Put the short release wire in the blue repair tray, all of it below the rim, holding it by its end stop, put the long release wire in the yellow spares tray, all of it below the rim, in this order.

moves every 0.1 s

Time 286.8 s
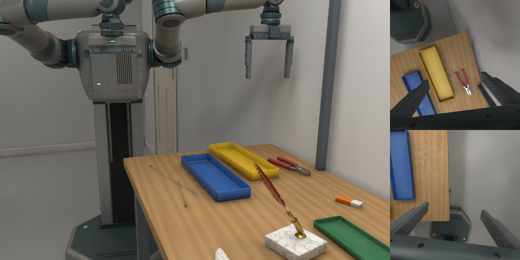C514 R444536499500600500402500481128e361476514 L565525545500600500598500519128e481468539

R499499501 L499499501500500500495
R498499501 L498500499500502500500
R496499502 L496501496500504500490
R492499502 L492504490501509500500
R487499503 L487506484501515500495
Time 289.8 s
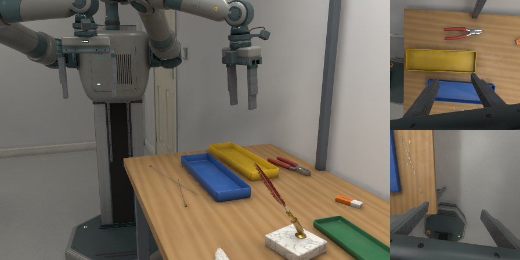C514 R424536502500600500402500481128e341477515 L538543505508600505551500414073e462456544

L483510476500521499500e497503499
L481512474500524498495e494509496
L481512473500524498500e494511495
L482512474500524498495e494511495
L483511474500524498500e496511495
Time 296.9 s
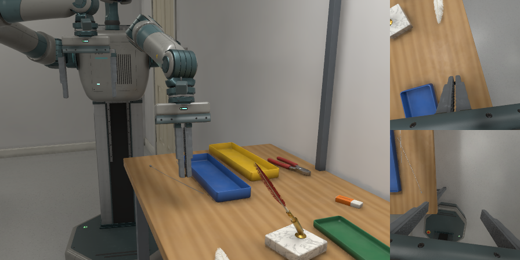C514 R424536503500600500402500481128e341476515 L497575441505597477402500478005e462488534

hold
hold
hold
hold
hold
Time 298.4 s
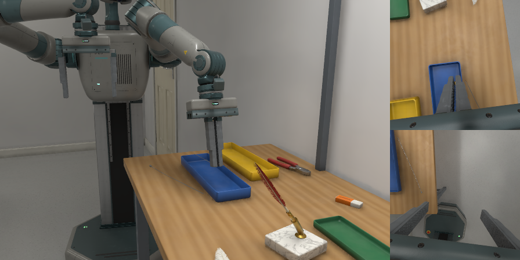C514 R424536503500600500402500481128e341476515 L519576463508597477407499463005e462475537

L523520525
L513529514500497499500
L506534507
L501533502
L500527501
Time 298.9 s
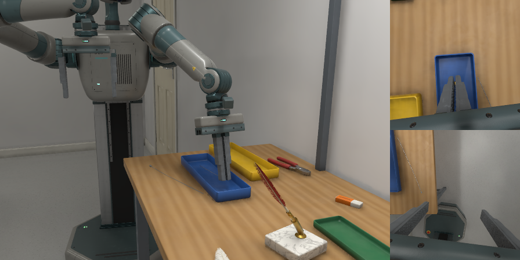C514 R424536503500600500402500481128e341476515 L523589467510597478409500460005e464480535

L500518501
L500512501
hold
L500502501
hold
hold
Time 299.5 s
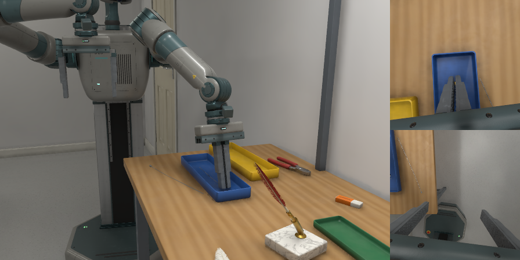C514 R424536503500600500402500481128e341476515 L523593467510597478409500460005e465483534

L500499501500500500517
hold
hold
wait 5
L499499501
hold
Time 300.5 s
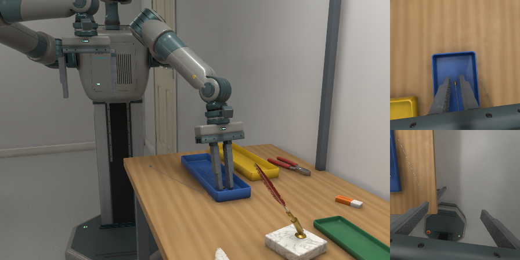C514 R424536503500600500402500481128e341476515 L523593467510597478409500460022e465484534

hold
Le506501499
Le510497500
Le515494500
L501496501500500500496
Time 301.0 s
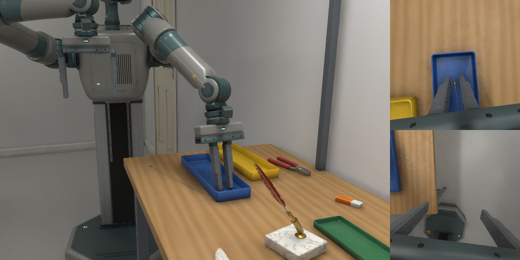C514 R424536503500600500402500481128e341476515 L523593467510597478409500460022e467482535

L500490501
L499481501
L496468502501499501500
L490459505502497502500
L479460509505493503500
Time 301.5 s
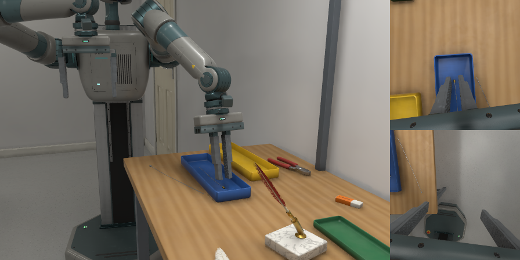C514 R424536503500600500402500481128e341476515 L522584467509597479409500458018e466475536

L466468513508490504500
L456482516511487506500
L451494517512486507500e478507501
L454506516512486507500e489509499
L462512512510489506500e497511497
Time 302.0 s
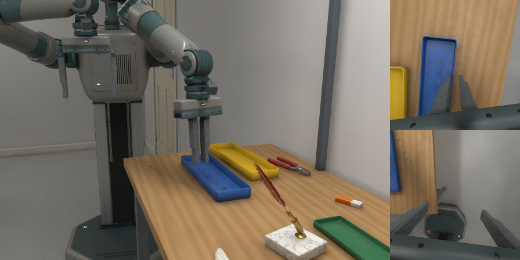C514 R424536503500600500402500481128e341476515 L505577473504600494418500443018e455473538

L475515508506492504500
L487515505503496503500
L495510503
hold
hold
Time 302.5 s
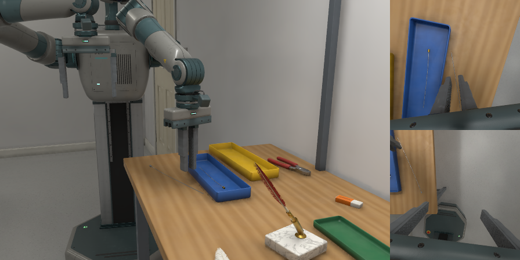C514 R424536503500600500402500481128e341476515 L498582475500600500422500437018e455476538

hold
L500505501
L500512501500499500500
L500521501
L500526501
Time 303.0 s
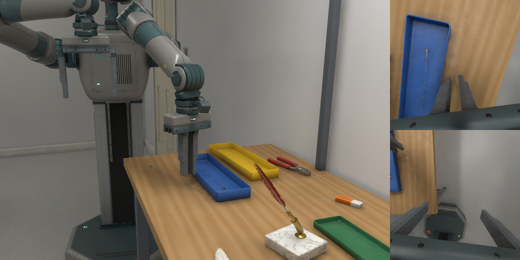C514 R424536503500600500402500481128e341476515 L498587475500600500423500437018e455478537

L500525501
L500521501
L500514501
L500509501
L500505501
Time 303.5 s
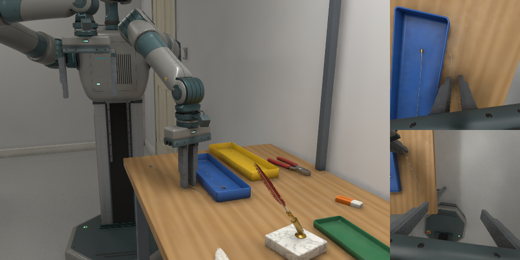C514 R424536503500600500402500481128e341476515 L498595475500600500423500437018e456484535

hold
hold
L500500501
hold
L500500501500500500482
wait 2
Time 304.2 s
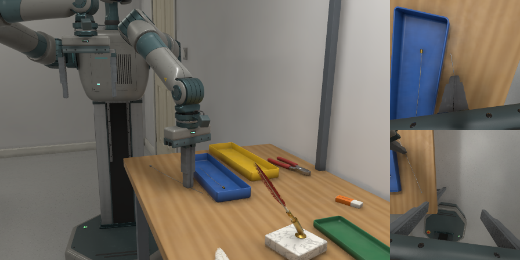C514 R424536503500600500402500481128e341476515 L498595474500600500423500437000e456484535

hold
L500499501
L500495501
L500488501
L501478501
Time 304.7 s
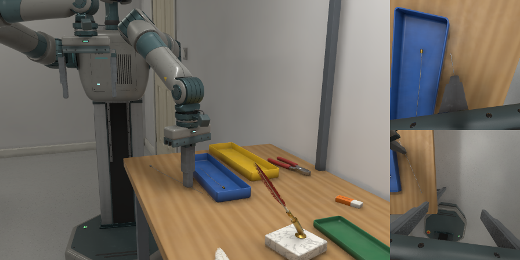C514 R424536503500600500402500481128e341476515 L498594474500600500423500437000e456484535

L501467502
L500457502
L500449501e502471508
L500444501e504468509
L500443501e508466510
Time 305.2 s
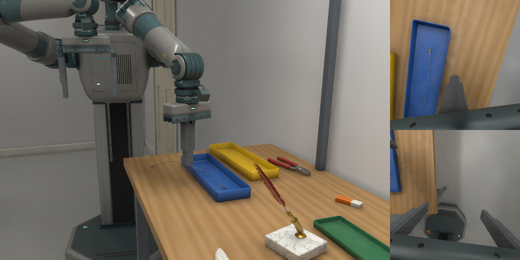C514 R424536503500600500402500481128e341476515 L498576474500600500423500437000e454472539

L500449502e506473509
L501456502e506480507
L500467502e506487504
L500477501e507490503
L500487501
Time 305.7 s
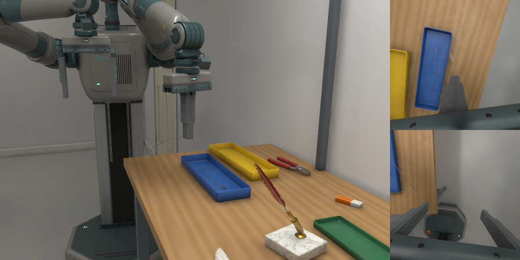C514 R424536503500600500402500481128e341476515 L498559475500600500423500437000e456461543

L500494501
hold
hold
hold
hold
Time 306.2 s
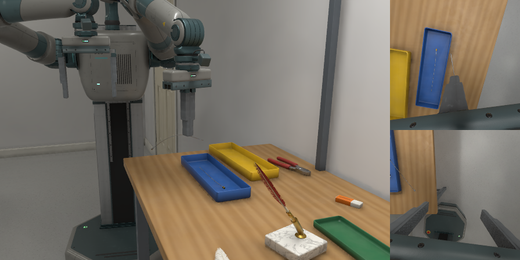C514 R424536503500600500402500481128e341476515 L498558474500600500423500437000e456460543

hold
hold
hold
hold
hold
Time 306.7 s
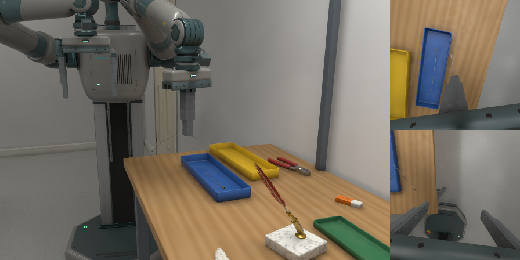C514 R424536503500600500402500481128e341476515 L498558474500600500423500437000e456460543

hold
L507499506500501500500
L515499512500503500500
L528498522500505500500
L539498531500507500500
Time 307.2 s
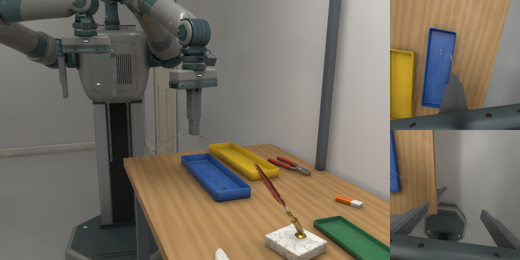C514 R424536503500600500402500481128e341476515 L504558479500600500420500440000e458458544

L547498538500508500500e519489503
L552499541500509500500e523490503
L554498542500510500500e526491503
L555499542500510500500e527495501
L555498543500510500500e529495501
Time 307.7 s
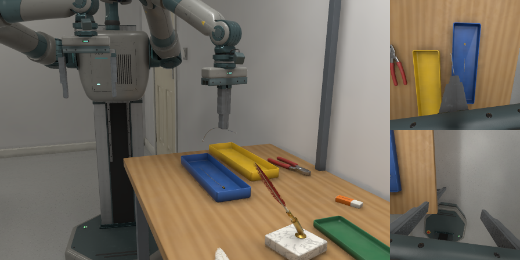C514 R424536503500600500402500481128e341476515 L526557496499600500413499451000e467452546

L554500542501510500500e529499500
L550504539501509500500e528504498
L544510534501508499500e524512494
L531520523500506499500e516521489
L519528512e512525487
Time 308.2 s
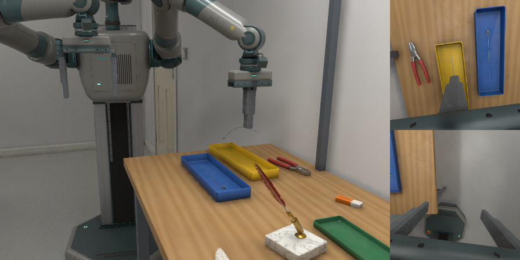C514 R424536503500600500402500481128e341476515 L545562510500600500407500462000e478453546

L509536503
L504540499e506534484
L502543497e502539483
L501543497e502539484
L501541497
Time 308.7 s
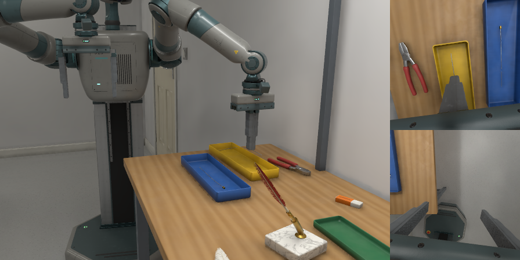C514 R424536503500600500402500481128e341476515 L547578509500600500407500463000e480466540

L500538498
L500533498e504531490
L501527498e500533490
L501519499e498527492
L500513500
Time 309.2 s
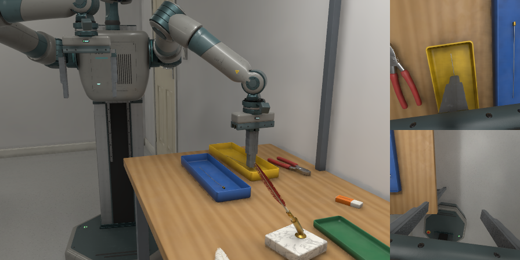C514 R424536503500600500402500481128e341476515 L547593508500600501407500463000e481478536

L500506500
hold
hold
hold
hold
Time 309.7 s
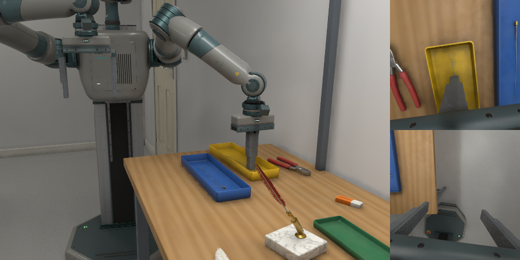C514 R424536503500600500402500481128e341476515 L547594508500600500407500463000e481480535

hold
hold
L499499501
hold
hold
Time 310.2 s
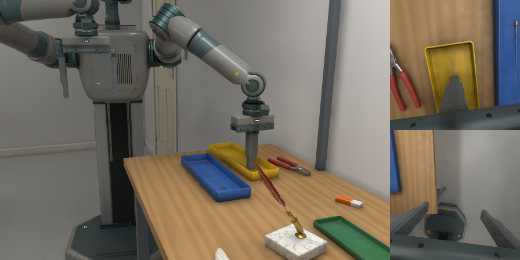C514 R424536503500600500402500481128e341476515 L547594508500600500407500463000e481480535

hold
hold
hold
L500499501500500500522
hold
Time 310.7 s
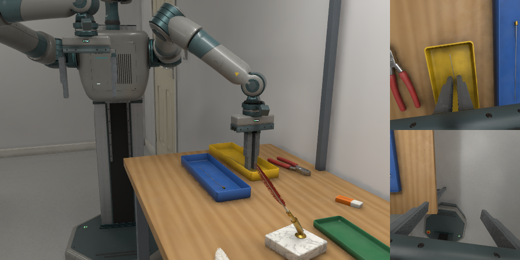C514 R424536503500600500402500481128e341476515 L547594508500600500407500463022e481480535

hold
hold
L500495501
L500488501
L499475501
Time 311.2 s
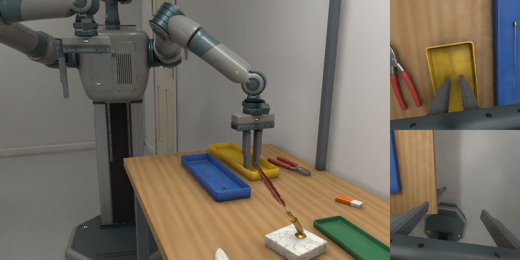C514 R424536503500600500402500481128e341476515 L547592508500600500407500463022e481479536

L499461501
L498448503
L498441506
L497441509500500500538
L496448510
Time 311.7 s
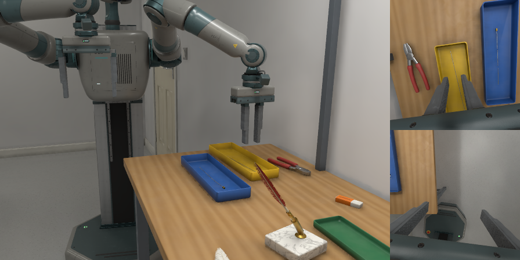C514 R424536503500600500402500481128e341476515 L547570509501600500407500463046e476467539

L496459511
L496471510
L497482508
L498491505
hold
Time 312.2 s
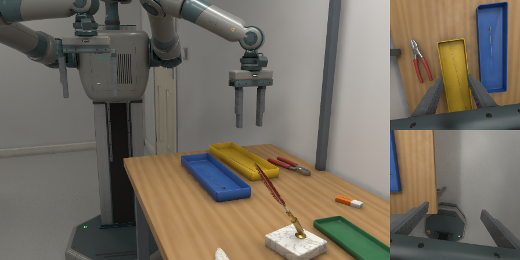C514 R424536503500600500402500481128e341476515 L545560512500600500407500463060e473459542

hold
hold
hold
hold
hold
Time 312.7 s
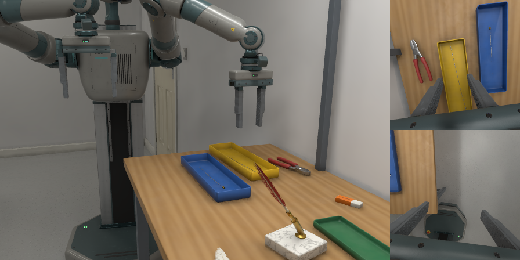C514 R424536503500600500402500481128e341476515 L545560512500600500407500463060e473459542

hold
hold
hold
hold
hold
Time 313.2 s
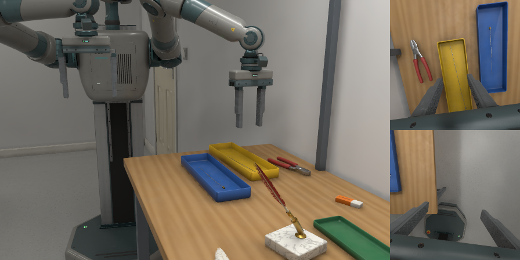C514 R424536503500600500402500481128e341476515 L545560512500600500407500463060e473459542

done
